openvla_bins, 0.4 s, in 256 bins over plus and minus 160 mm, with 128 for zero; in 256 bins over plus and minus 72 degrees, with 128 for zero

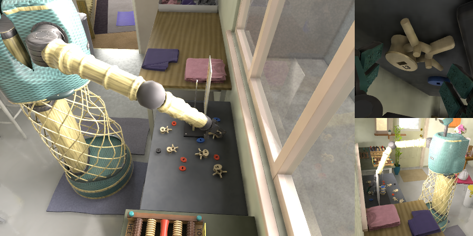R 261 77 1501, 48 22 85, -67 -54 51, 95. Base. Camera 1171, 0 -69 -72

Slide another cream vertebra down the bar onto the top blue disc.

132 130 136 128 128 128 169 128 128 128
